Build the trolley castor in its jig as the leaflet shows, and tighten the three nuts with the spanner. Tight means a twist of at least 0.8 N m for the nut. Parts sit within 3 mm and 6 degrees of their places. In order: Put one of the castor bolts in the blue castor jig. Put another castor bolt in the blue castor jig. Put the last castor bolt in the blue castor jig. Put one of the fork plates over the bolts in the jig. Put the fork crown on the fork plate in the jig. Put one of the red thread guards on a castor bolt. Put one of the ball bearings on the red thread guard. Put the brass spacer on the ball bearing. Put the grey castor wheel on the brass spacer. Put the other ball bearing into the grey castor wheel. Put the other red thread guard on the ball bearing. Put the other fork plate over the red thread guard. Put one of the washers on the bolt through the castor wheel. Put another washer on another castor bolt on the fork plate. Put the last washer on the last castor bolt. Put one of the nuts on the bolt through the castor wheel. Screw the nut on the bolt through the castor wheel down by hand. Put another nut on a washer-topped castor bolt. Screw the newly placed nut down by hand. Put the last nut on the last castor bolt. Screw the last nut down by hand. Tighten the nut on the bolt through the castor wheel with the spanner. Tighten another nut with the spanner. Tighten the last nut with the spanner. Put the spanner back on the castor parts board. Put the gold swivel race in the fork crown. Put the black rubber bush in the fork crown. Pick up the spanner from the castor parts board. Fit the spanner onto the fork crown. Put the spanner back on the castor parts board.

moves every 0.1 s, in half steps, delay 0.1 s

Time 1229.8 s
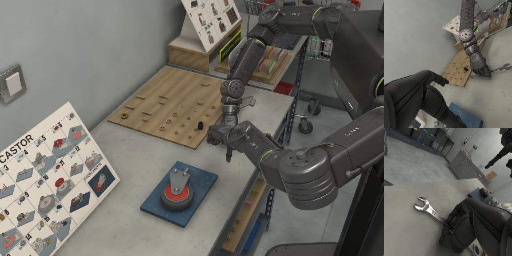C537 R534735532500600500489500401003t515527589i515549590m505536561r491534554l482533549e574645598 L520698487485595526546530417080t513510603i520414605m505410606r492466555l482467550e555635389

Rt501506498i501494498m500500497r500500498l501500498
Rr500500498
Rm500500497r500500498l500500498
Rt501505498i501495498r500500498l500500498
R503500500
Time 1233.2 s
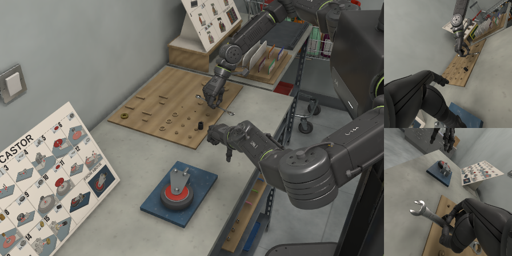C537 R519714564501600500432500426002t514527592i516546591m505538553r492536547l481535543e590631609 L520698487485595526546530417080t513510603i520414605m505410606r492466555l482467550e555635389

R456502595501530501500
R461502585501526501500
R467504572501522501500
R480502544e486500496
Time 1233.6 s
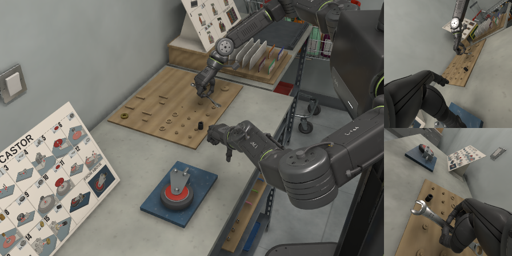C537 R511714581500600499420500441002t515527592i516546591m505538553r492536547l481535543e590631609 L520698487485595526546530417080t513510603i520414605m505410606r492466555l482467550e555635389

R492500521
hold
hold
hold
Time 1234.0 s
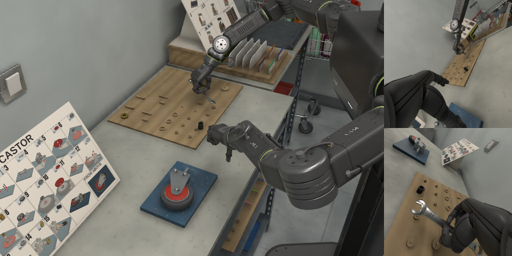C537 R508715587500600500416500445002t515527592i516546591m505538553r492536547l481535543e589631608 L520698487485595526546530417080t513510603i520414605m505410606r492466555l482467550e555635388

hold
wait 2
R502496496t502511493i501495499
hold
hold
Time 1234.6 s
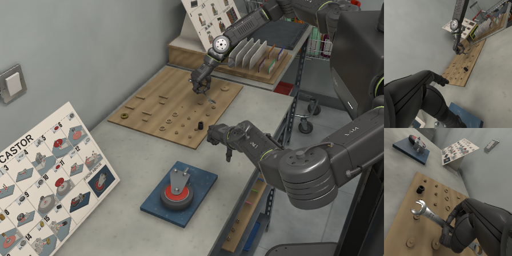C537 R508715587500600500416500445002t515527592i516546591m505538553r492536547l481535543e589631608 L520698487485595526546530417080t513510603i520414605m505410606r492466555l482467550e555635389

R503498497
hold
hold
hold
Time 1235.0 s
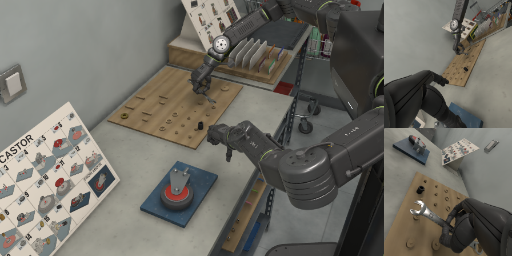C537 R508715587500600500416500445003t515527591i516547592m505538553r492536547l481535543e589631608 L520698487485595526546530417080t513510603i520414605m505410606r492466555l482467550e555635389

R504496499 B500500501
R506496500500502500500 B499499502
R505496503 B499499503
R507498505500502500500 B499499504
R507498505500502500500 B498498505
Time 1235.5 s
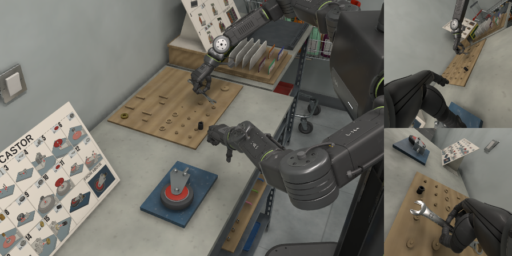C537 R508715587500600500416500445003t515527591i516547592m505538553r492536547l481535543e589631609 L521698487485595526547530417080t513510603i520414605m505410606r492466555l482467550e555635388

R507498505501504499500 B498498506
R509498508 B498498507
R511498509500504500500 B497497508
R511496509500504500500 B496496509
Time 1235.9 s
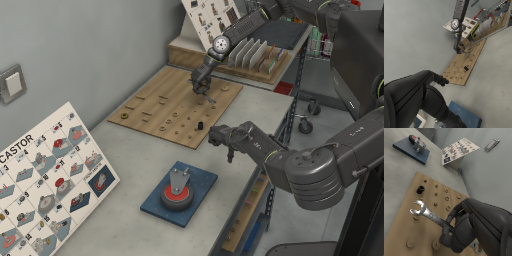C537 R508715587500600500416500445003t515527591i516547592m505538553r492536547l481535543e588631609 L521698485484595525548530418080t513510603i520414605m505410606r492466555l482467550e558635388

R512496511500506500500 B496496510
R513496512500506500500 B497497511
R513498512500506500500 B496496512
R513498512500506500500 B496495513
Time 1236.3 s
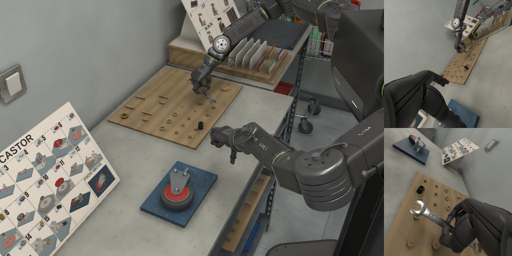C537 R508715587500600500416500446003t515527591i516547592m505538553r492536547l481535543e588630610 L523698484483595525551530419080t513510603i520414605m505410606r492466555l482467550e562635387

R516498515500506500500 B495495513
R519498518500508500500 B495495514
R519496518500508500500 B495495515
R519496518501508501500 B495495516
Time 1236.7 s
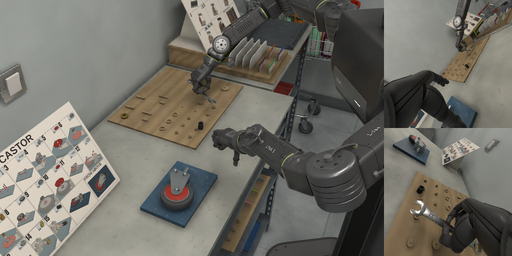C537 R508715587501600500416500445003t515527591i516547592m505538553r492536547l481535543e587629611 L525698482482595524554530421080t513510603i520414605m505410606r492466555l482467550e568635387

R519498518501508501500 B494494517
R520498520500508500500 B494494518
R523498523500510500500 B494494518
R523498523500510500500 B493493519
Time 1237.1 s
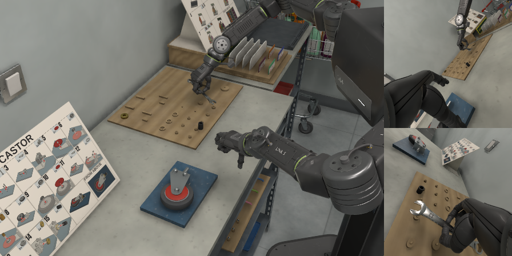C537 R508715587500600500416500445003t515527591i516547592m505538553r492536547l481535543e586628613 L527698478481595523558530424080t513510603i520414605m505410606r492466555l482467550e576635386

R523498523500510500500 B493493520
R522498525500510500500 B493493520
R522496525500510500500 B493493520
R524496527500510500500 B493493521
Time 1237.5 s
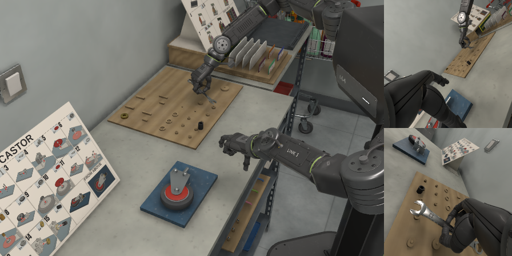C537 R508715587500600500416500446003t515527591i516547592m505538553r492536547l481535543e585627614 L531698476480595522562530428080t513510603i520414605m505410606r492466555l482467550e584635386

R525498526500510500500 B493492522
R527498527500512500500 B492492523
R527498527500512500500 B492492523
R528498529500512500500 B492492523
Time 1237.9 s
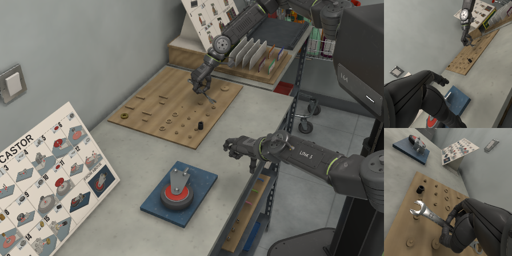C537 R508715588500600500416500446003t515527591i516547592m505538553r492536547l481535543e583625616 L534698472478595521567530432080t513510603i520414605m505410606r492466555l482467550e594635387

R527498527500512500500 B492492524
R526498530500512500500 B492492524
R526498530500512500500 B492491524
R526496530500512500500 B492491524
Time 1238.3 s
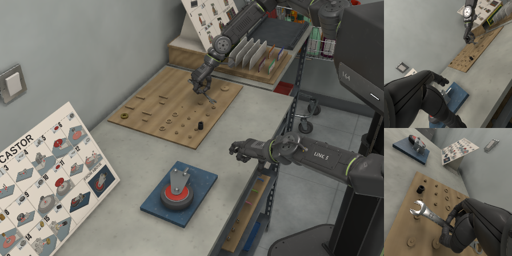C537 R508715588500600500416500446003t515527591i516547592m505538553r492536547l481535543e581624618 L539698469477595519572530437080t513510603i520414605m505410606r492466555l482467550e604635388

R528498531500512500500i501493496 B492491525
R528498531500512500500 B492491525
R529498530500512500500 B491491525
R529498530501512499500 B491492525
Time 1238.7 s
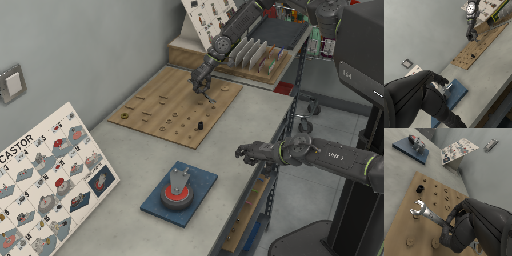C537 R508715588500600500416500446002t515527591i516547592m505538553r492536547l481535543e579621619 L544698466476595517576530443080t513510603i520414605m505410606r492466555l482467550e615635390

R529496530500512500500 B492492525
R529496530500514500500t502510494i500495498 B492491525
R526498530500512500500 B491491525
R529500533500512500500 B491491525
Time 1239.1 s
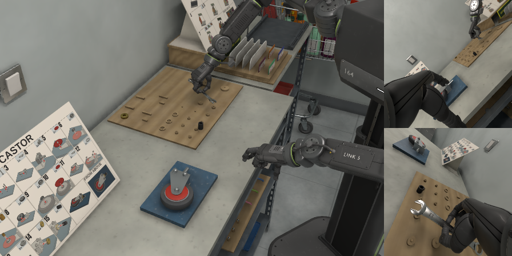C537 R508715588500600500416500446002t515527591i516546591m505538553r492536547l481535543e576619621 L549698463474595515580530449080t513510603i520414605m505410606r492466555l482467550e626635393

R529498530500512500500 B492491524
R529496530500512500500 B492492524
R526498530500512500500 B492492524
R528498529500512500500 B492491524
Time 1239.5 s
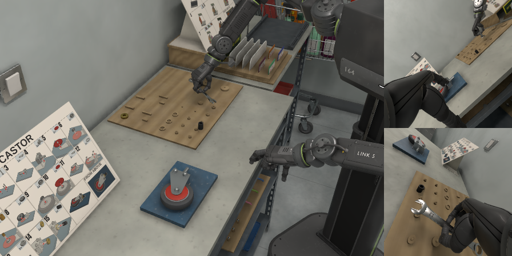C537 R508715589500600500416500446003t515527591i515547592m505538553r492536547l481535543e573616622 L554698461473595513584530455080t513510603i520414605m505410606r492466555l482467550e636635397

R528498529500512500500 B492491524
R528498531501512499500 B492492524
R526496530500512500500 B492492523
R527498527500512500500e502474496 B492492523
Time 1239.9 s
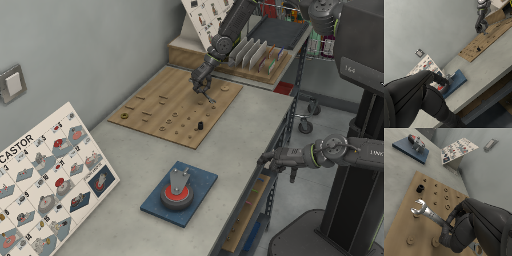C537 R508715589500600500416500446003t515527591i515547592m505538553r492536547l481535543e569613622 L559698459472595511587530461080t513510603i520414605m505410606r492466555l482467550e646635401

R527498527500512500500e499478496 B492493522
R525498528500510500500e499482496 B493493522
R524498527500510500500e506484500 B493492521
R522498525500510500500e506486500 B493492521
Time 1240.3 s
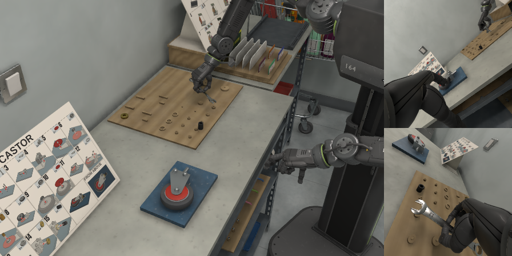C537 R509715589500600500416500446003t516527591i515547592m505538553r492536547l481535543e563609620 L564698458472595509590530467080t513510603i520414605m505410606r492466555l482467550e654635406

R524498527500510500500e511488504 B493493520
R522496525500510500500e511488504 B493494519
R523496523500510500500e507492502 B494494518
R523498523500510500500e507490502 B494494518
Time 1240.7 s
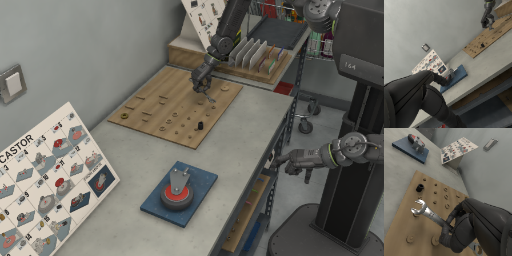C537 R508715589500600500416500446003t516527591i515547592m505538553r492536547l481535543e560606620 L569698457471595508591530473080t513510603i520414605m505410606r492466555l482467550e662635411

R521498521500510500500e507492502 B494494517
R519498521500508500500e507492502 B494494517
R520498522500508500500e507492502 B495494516
R519498521500508500500e504496502 B495495515
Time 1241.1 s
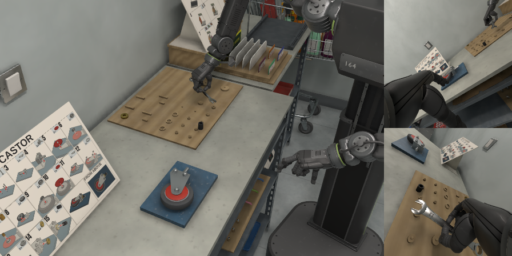C537 R509715589500600500415500447003t516527591i515547592m505538553r492536547l481535543e556605619 L573698456471595506593530478080t513510603i520414605m505410606r492466555l482467550e668635415

R519498518500508500500e504496502 B495495514
R517498517501506501500e504496502 B495495513
R516498515501506501500e504498502 B496496512
R513498515500506500500 B496496511
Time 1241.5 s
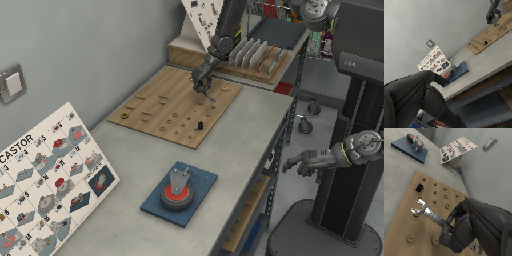C537 R509715590500600500415500447003t516527591i515547592m505538553r492536547l481535543e553603618 L576698456470595505594530482080t513510603i520414605m505410606r492466555l482467550e673635419

R513498512 B497496511
R513498512500504500500 B497497510
R512498511500504500500 B497497508
R512496511500504500500 B497497507
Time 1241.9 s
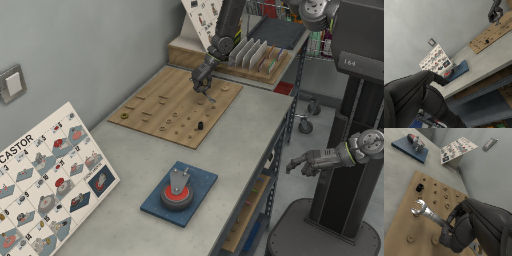C537 R508715590500600500415500447003t516527591i515547592m505538553r492536547l481535543e552603618 L578698456470595504594530485080t513510603i520414605m505410606r492466555l482467550e677635422

R509498510500504500500 B498498507
R508498509t501511493 B498498506
R508498506 B498498505
R507498505500502500500 B499499503
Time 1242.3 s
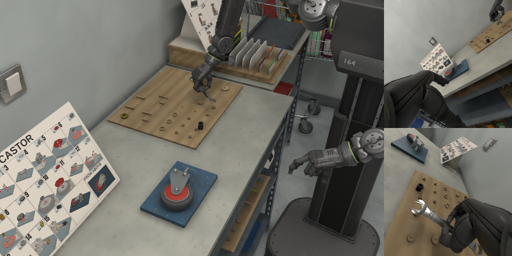C537 R509715590500600500415500447003t516527591i515547592m505538553r492536547l481535543e551602618 L580698456470595503595530487080t513510603i520414605m505410606r492466555l482467550e679635424

R505498503 B499500502
R505498503
B500500501
hold
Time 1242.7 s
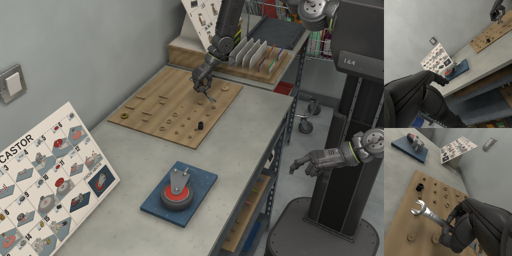C537 R509715590500600500415500447002t515527591i515547592m505538553r492536547l481535543e550602618 L581698456470595503595530488080t513510603i520414605m505410606r492466555l482467550e680635425

hold
hold
R503496500
Re507500502 L504496502e499500499
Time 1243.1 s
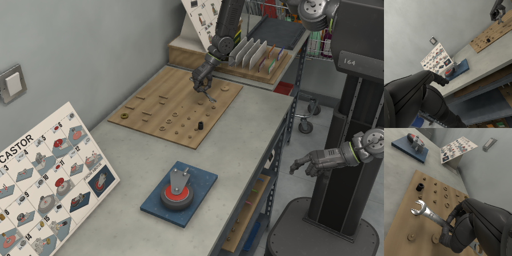C537 R509715590500600500415500447002t515527591i515547592m505538553r492536547l481535543e550602618 L581698456470595503595530488080t513510603i520414605m505410606r492466555l482467550e680635425

Re511504504 Le500502497
Re518506505 Le500504497
Re525508507 Le499504496
Re528512507 Le499504496
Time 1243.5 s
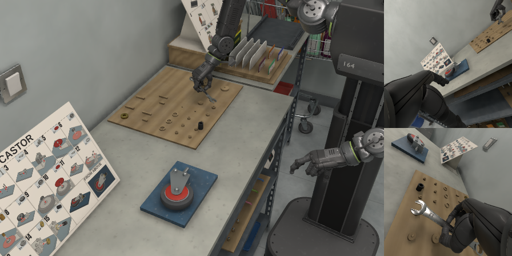C537 R509715590500600500415500447002t515527591i515547592m505538553r492536547l481535543e552602618 L581698456470595503595530488080t513510603i520414605m505410606r492466555l482467550e680635425

Re532514509 Le500504497
Re534516508 L503498500e500506497
Re535518509 Le500506497
R503498500e532518509 Le500504500
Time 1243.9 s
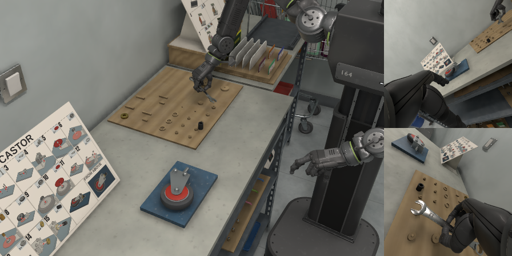C537 R509715590500600500415500447002t515527591i515547592m505538553r492536547l481535543e557605619 L581698456470595503595530488080t513510603i520414605m505410606r492466555l482467550e680636424

Re528518507 Le500504500
L503500500
R503500500e511512504
Re505506503
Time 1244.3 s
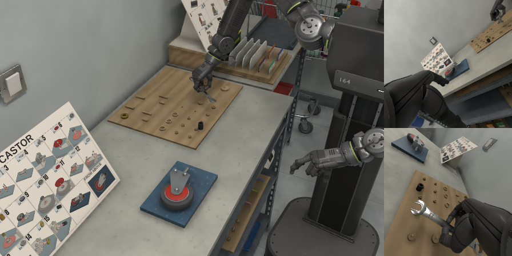C537 R509715590500600500415500447002t515527591i515547592m505538553r492536547l481535543e562607620 L581698456470595503595530488080t513510603i520414605m505410606r492466555l482467550e681637424

hold
hold
R491496514500508500500
R478492527500516500500
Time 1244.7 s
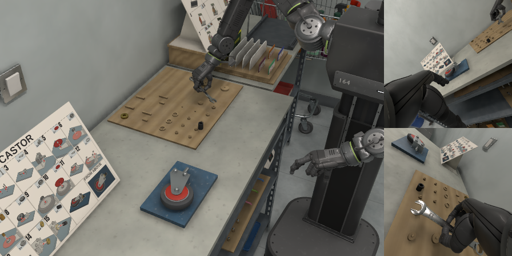C537 R509715590500600500415500447002t515527591i515547592m505538553r492536547l481535543e563608621 L581698456470595503595530488080t513510603i520414605m505410606r492466555l482467550e681637424

R465492542500524500500
R457494551500530500500t500510494i501494498
R448496562501536501500
R440498569501542501500
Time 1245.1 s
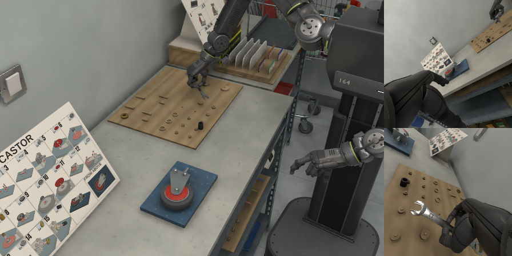C537 R502714597501600500408501461003t515527591i515547592m505538553r492536547l481535543e562608620 L581698456470595503595530488080t513510603i520414605m505410606r492466555l482467550e681637424

R436500575501546501500
R434502579500548503500
R432506584500548503500
R432512586501550501500
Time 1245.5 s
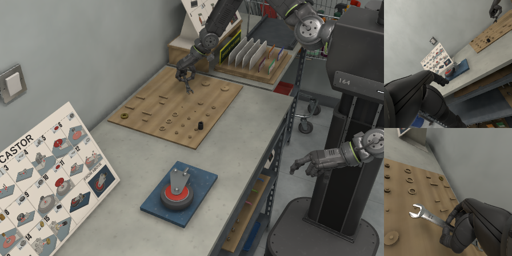C537 R490714610501600499401500487003t514528591i515548593m505538553r492536547l481535543e555609617 L581698456470595503595530488080t513510603i520414605m505410606r492466555l482467550e681638424

R431518588501550501500t502510494i502492496
R429522586501550501500
R431524582501548501500
R437526577501546501500
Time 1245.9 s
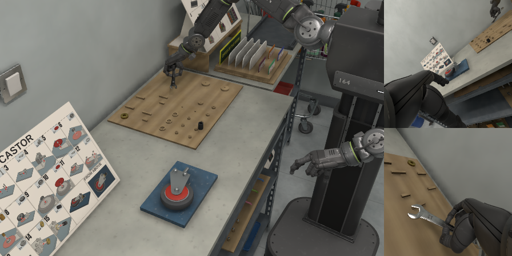C537 R478718625501600499401501517003t514528591i517548593m505538553r492536547l481535543e547615613 L581698456470595503595530488080t513510603i520414605m505410606r492466555l482467550e681638424

R443526572504542502500
R449526566504538502500
R457524557503532503500
R466520546501526501500
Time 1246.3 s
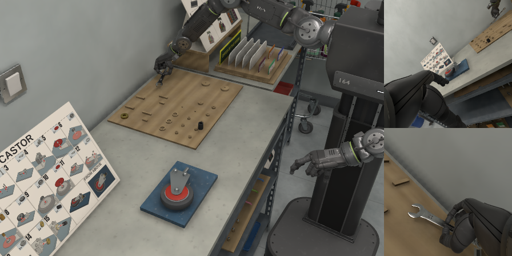C537 R467723637501600499409501541003t515528590i517548593m505538553r492536547l481535543e539626609 L581698456470595503595530488080t513510603i520414605m505410606r492466555l482467550e681638424

R480512528501516501500
hold
hold
hold
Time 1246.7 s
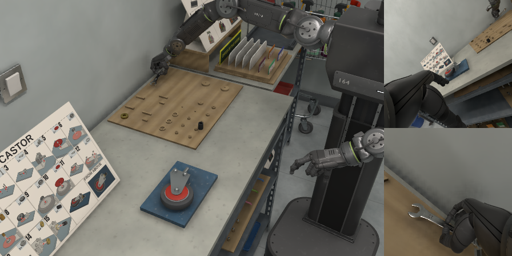C537 R463726641500600499413501549002t515528590i517548593m505538553r492536547l481535543e536634607 L581698456470595503595530488080t513510603i520414605m505410606r492466555l482467550e681638424

Rt501509495i500491494
R501498501
R501508504
R500518503
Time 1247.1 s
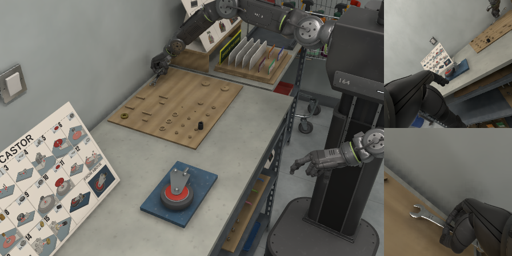C537 R463726642500600500413500549003t514528590i515548593m505538553r492536547l481535543e536634607 L581698456470595503595530488080t513510603i520414605m505410606r492466555l482467550e681638424

R501524501
R500522503
R501516501t503509496
hold
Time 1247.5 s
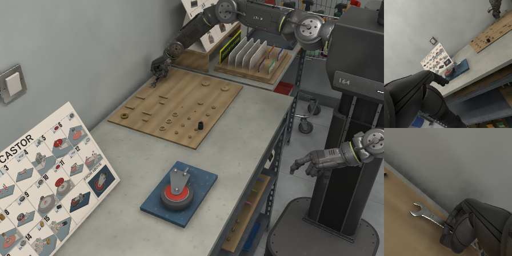C537 R463730642500600500413500549003t514528590i515548593m505538553r492536547l481535543e535638606 L581698456470595503595530488080t513510603i520414605m505410606r492466555l482467550e681638424

R503500500
hold
hold
hold
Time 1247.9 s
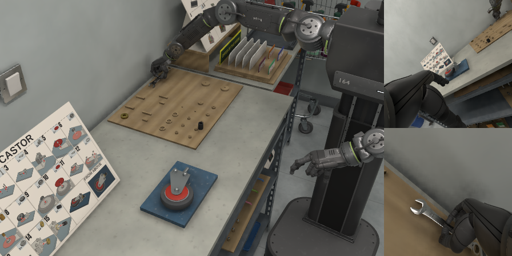C537 R463730642500600500413500549003t516527591i515547591m505538553r492536547l481535543e535639606 L581698456470595503595530488080t513510603i520414605m505410606r492466555l482467550e681638424

R503500500
R501504499
R501508499
R503508500
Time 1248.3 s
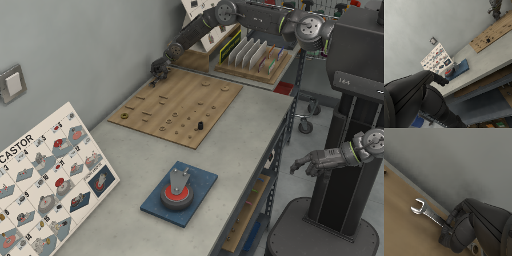C537 R463731642500600500413500549003t516527591i516546591m505538553r492536547l481535543e535640606 L581698456470595503595530488080t513510603i520414605m505410606r492466555l482467550e681638424

R503506500
R503496500
hold
hold
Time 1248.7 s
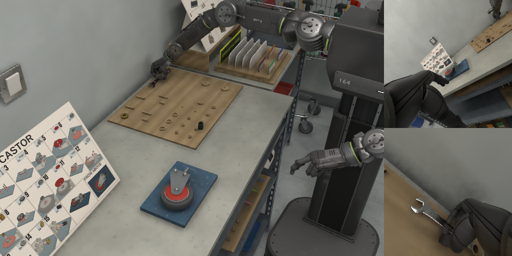C537 R463731642500600500413500549003t516527591i515547591m505538553r492536547l481535543e535641606 L581698456470595503595530488080t513510603i520414605m505410606r492466555l482467550e681638424

hold
hold
hold
Rt500505498i501497499
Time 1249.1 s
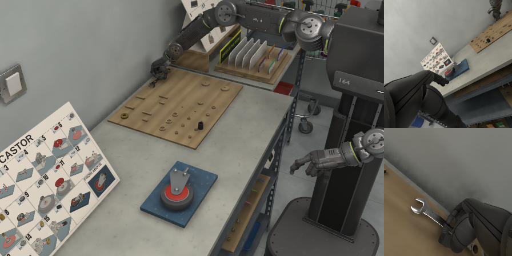C537 R463731642500600500413500549003t516527591i516547591m505538553r492536547l481535543e535640606 L581698456470595503595530488080t513510603i520414605m505410606r492466555l482467550e681638424

Rt500500499i500499500
Rt500499500i500501500
Rt500498500i500502500
Rt500498500i500503500
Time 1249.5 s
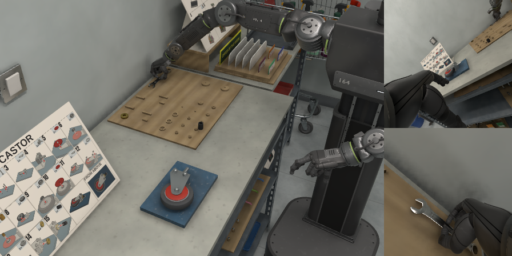C537 R463731642500600500413500549005t516525591i515547592m505538553r492536547l481535543e535640606 L581698456470595503595530488080t513510603i520414605m505410606r492466555l482467550e681638424

Rt500496500i499507500m500499502r500500501l500500501
Rt499493500i499510500m500499505r500499504l500500503
Rt499496500i499508500r500499503l501498504
Rt499499499m500500505r500499505l500499502
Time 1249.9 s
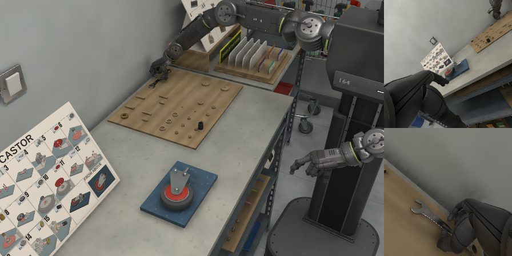C537 R463731642500600500413500549014t515520591i515556592m505537557r492535550l481535545e535640606 L581698456470595503595530488080t513510603i520414605m505410606r492466555l482467550e681638424

Rm500500504r500499504l501498503
Rm500500504r500499504l500499503
Rr500500502l501499502
Rl500500501
